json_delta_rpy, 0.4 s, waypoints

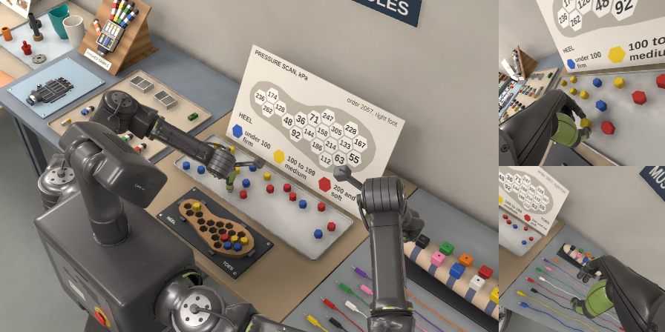R 424 -332 359, -18 3 -98, 98 -2 -18, 38, tips 15 21 124, 24 73 125, 6 73 125, -10 40 66, -21 39 59. L 523 244 31, 0 0 -100, -68 -73 0, 7, tips 15 -30 124, 16 -61 126, 6 -44 71, -10 -40 63, -21 -40 57. Base. Camera -285 -708 1373, 48 51 -71, 70 -71 -4

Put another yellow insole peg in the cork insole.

{"right": {"position": {"x": -0.3, "y": 0.0, "z": 0.1}, "rotation": {"roll": 0.0, "pitch": -0.1, "yaw": 0.0}, "thumb": {"thumb_x": 0.0, "thumb_y": 0.1, "thumb_z": 0.0}, "index": {"index_x": -0.3, "index_y": 0.6, "index_z": -0.2}, "middle": {"middle_x": -0.1, "middle_y": 0.0, "middle_z": -0.3}, "ring": {"ring_x": -0.1, "ring_y": 0.3, "ring_z": -0.3}, "little": {"little_x": 0.2, "little_y": 0.1, "little_z": -0.4}}, "left": {"position": {"x": -22.2, "y": -16.0, "z": 31.1}, "rotation": {"roll": 0.1, "pitch": 0.1, "yaw": 1.9}, "grip": 0.00, "thumb": {"thumb_x": 1.2, "thumb_y": -6.6, "thumb_z": -1.0}, "index": {"index_x": 0.8, "index_y": 6.0, "index_z": -1.8}, "middle": {"middle_x": 0.0, "middle_y": -0.1, "middle_z": -2.8}, "ring": {"ring_x": 0.0, "ring_y": -0.1, "ring_z": -1.5}, "little": {"little_x": 0.0, "little_y": -1.0, "little_z": -1.3}}}
